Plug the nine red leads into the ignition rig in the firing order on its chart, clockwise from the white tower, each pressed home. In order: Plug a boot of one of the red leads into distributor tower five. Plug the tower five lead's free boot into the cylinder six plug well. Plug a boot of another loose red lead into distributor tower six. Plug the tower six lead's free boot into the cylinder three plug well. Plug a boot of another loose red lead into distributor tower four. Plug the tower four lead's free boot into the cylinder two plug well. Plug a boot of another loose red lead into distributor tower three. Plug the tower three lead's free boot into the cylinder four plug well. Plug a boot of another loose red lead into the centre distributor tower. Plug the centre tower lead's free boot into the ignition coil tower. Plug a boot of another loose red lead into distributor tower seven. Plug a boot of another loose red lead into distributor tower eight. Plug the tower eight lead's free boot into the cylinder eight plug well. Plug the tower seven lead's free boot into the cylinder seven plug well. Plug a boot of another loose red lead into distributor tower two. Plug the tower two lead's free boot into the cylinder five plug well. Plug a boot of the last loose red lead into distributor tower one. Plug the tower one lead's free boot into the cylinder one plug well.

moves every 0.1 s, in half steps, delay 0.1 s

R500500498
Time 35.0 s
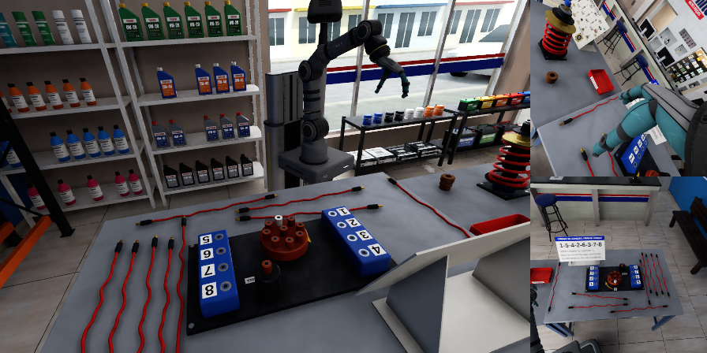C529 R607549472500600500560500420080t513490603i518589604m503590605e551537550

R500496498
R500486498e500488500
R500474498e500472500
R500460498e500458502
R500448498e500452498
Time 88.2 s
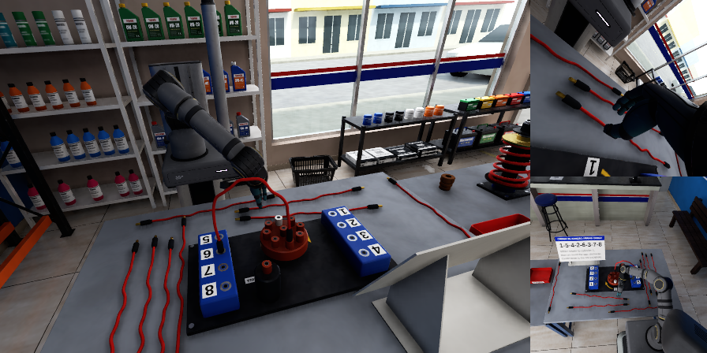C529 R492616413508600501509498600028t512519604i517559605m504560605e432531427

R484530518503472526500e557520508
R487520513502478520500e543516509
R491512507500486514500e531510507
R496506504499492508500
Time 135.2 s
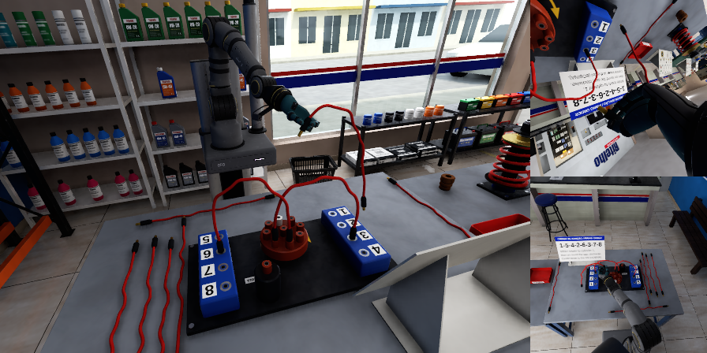C529 R523554400506501400588547506010t511528604i517550605m502551605e460496502

R498624478505504476500e536530393
R497618475507502469500e536542391
R497608475510500461500
R492596467511500457500
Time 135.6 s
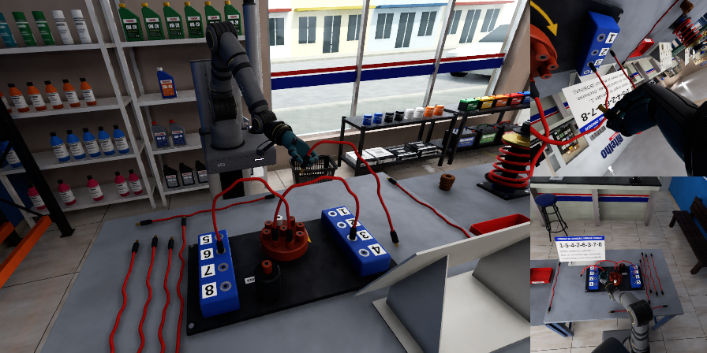C529 R523577396504504400594533505010t513528604i517550605m502550605e466501482

R483586450511500457500
R477576431508500463500
R475564415505500472500t502522491
R477550413504498482500
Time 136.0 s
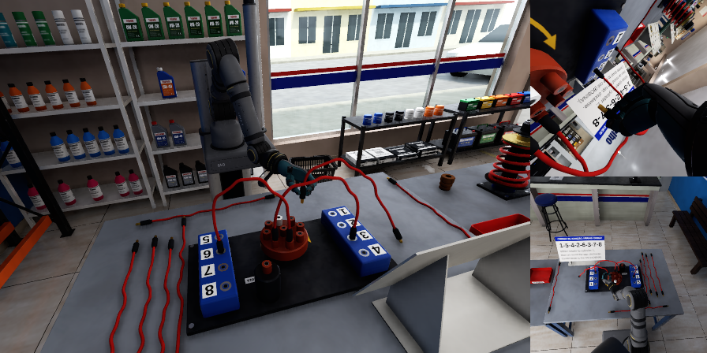C529 R521593386505509401600507506010t513527604i517550605m502550605e469514463

R482538426503498490500
R488526444
R493514469500500498500
hold
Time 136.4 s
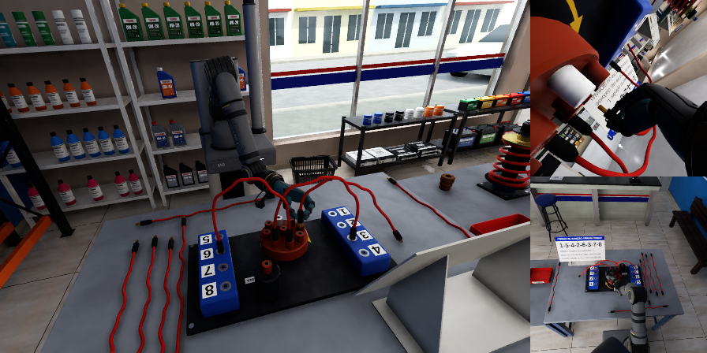C529 R518600373506510401600501507010t512527604i517550605m502550605e467525453

hold
hold
hold
hold
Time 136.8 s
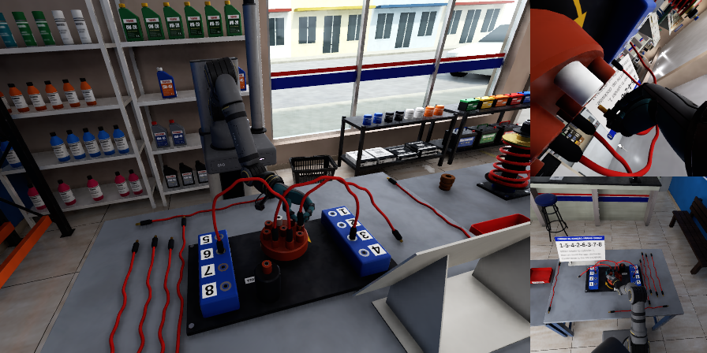C529 R518601372506510401600500507010t512527604i517550605m502550605e467526452

hold
hold
hold
hold
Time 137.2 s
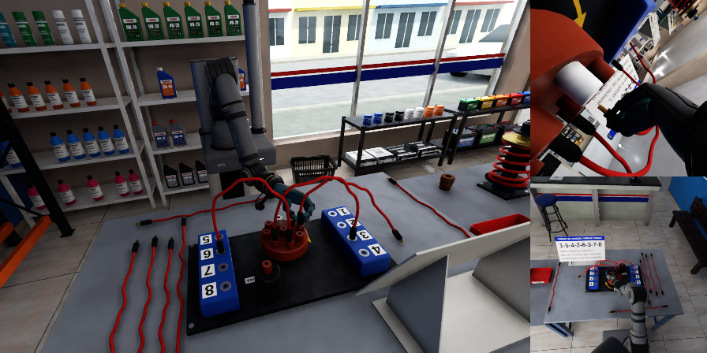C529 R518601372506510401600501507010t512527604i517550605m502550605e467526452

hold
R500508502506500501500
R498518502512500501500
R498522502512500501500
R498520500
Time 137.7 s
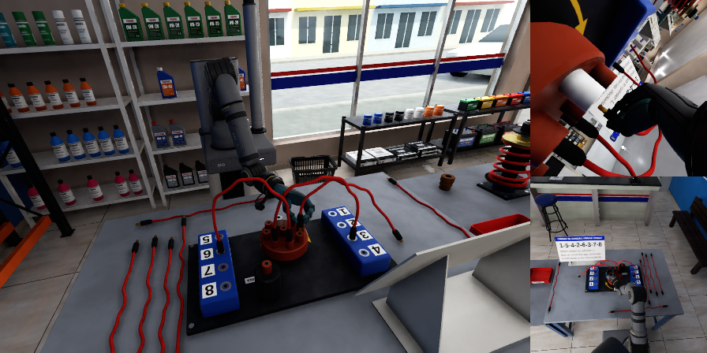C529 R518603372506515401600501507010t512527604i517550605m502550605e467526452

R500512500
Rt501522491
hold
hold
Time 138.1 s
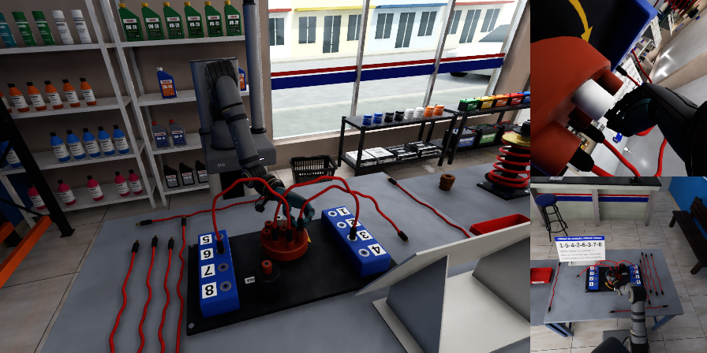C529 R518605372506516402600501507010t512528604i517550605m502550605e467527451

R498502500
R498506498500500498500t503525490i500484494m502489495
R496510498501500490500t503525489i500484493
R496512498502500482500
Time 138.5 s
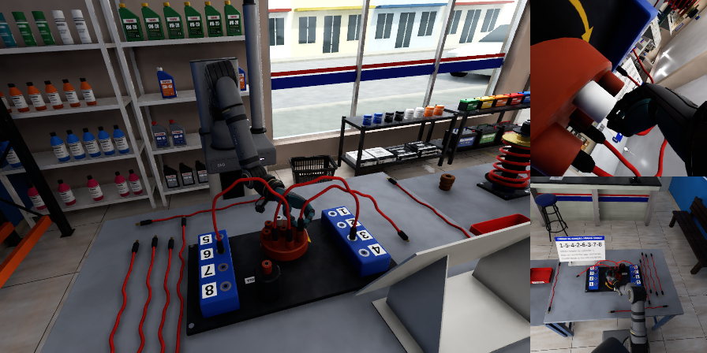C529 R518605372507516402600500507010t511528604i518550605m503550605e467527451

R494516499502500478500
R492518499503500476500
R492518497502500482500
R494520497501500490500
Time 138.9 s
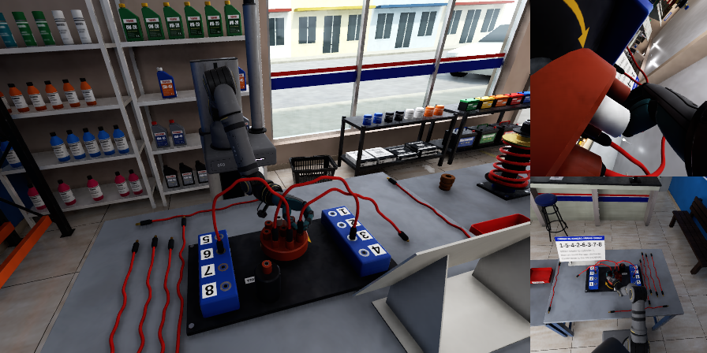C529 R518607372509516402599486507010t510528604i519549605m504551606e466532448

R494522499502500496500t506525489m500487493
R492522501
R492520503t509524490m501485493
R496514504
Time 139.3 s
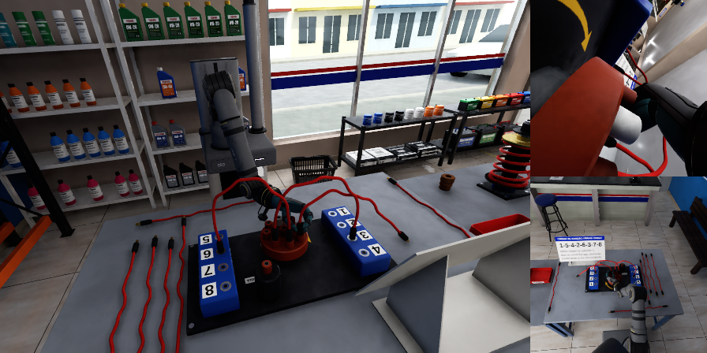C529 R517609372510515402598483507009t508529603i519550605m502552606e465535447

R498512504501502506500
R500512504501502510500
R500512502502500514500
R500512500502500514500t509524489
